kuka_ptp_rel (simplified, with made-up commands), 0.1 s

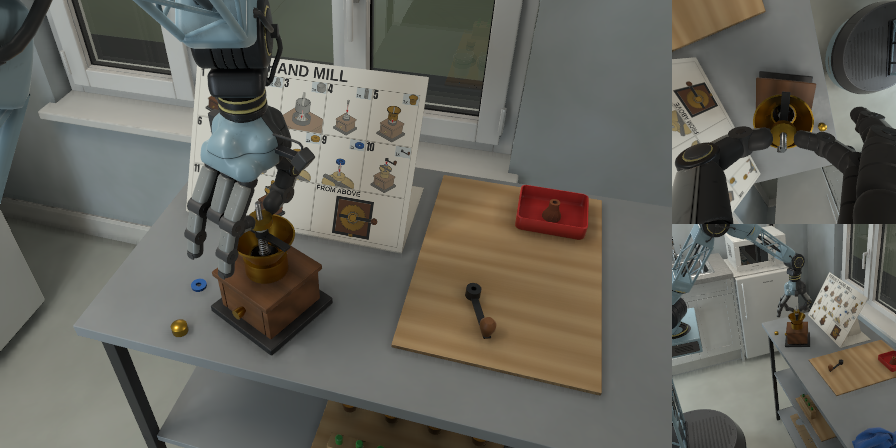R joints 25 30 33 105 -21 50 -143, 695 2 192, 0 0 -100, -95 32 0, 25, tips 0 -26 158, 30 95 176, 0 22 160, -30 95 176. Torso joints 520. Base. Camera 107 -351 769, 70 28 -66, 35 -94 -3

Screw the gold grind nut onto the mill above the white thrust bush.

PTP_REL {A1 -1.97, A2 -0.65, A3 -2.48, A4 -0.07, A5 1.74, A6 -0.27, A7 8.69}
GRIP(10.1)
